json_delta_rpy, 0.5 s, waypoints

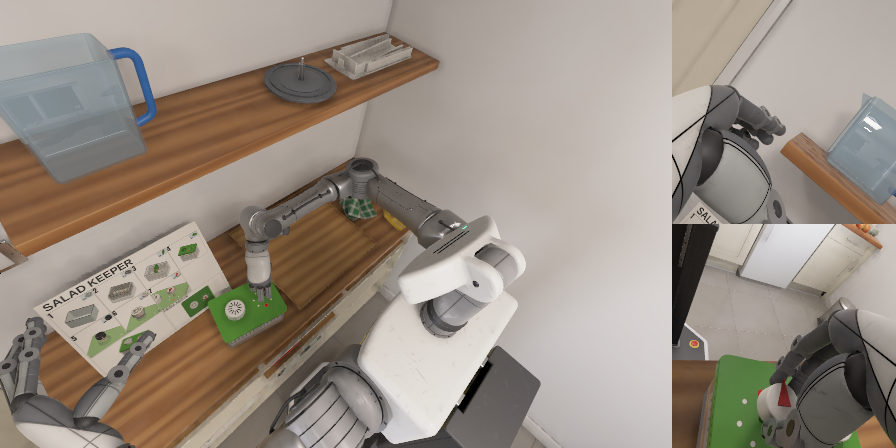R 466 80 163, -1 0 -100, -80 60 1, 28, tips 15 28 134, 26 72 135, 6 73 135, -11 46 60. L 362 412 634, 77 -62 -16, -64 -73 -24, 104, tips 9 10 133, 25 -112 135, 6 -113 135, -11 -113 131. Base. Camera 91 331 1083, 35 -52 -78, -70 -70 15

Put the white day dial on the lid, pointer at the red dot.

{"right": {"position": {"x": 2.3, "y": 11.9, "z": -2.9}, "rotation": {"roll": 0.2, "pitch": -0.3, "yaw": 3.2}, "grip": 0.13, "thumb": {"thumb_x": -1.0, "thumb_y": 13.1, "thumb_z": -3.1}, "index": {"index_x": -1.0, "index_y": -6.0, "index_z": -1.0}, "middle": {"middle_x": 0.0, "middle_y": -6.0, "middle_z": -2.0}, "ring": {"ring_x": 0.0, "ring_y": -0.8, "ring_z": 0.6}}, "left": {"position": {"x": -0.4, "y": -1.2, "z": 0.4}, "rotation": {"roll": 0.1, "pitch": -0.1, "yaw": -0.1}}}
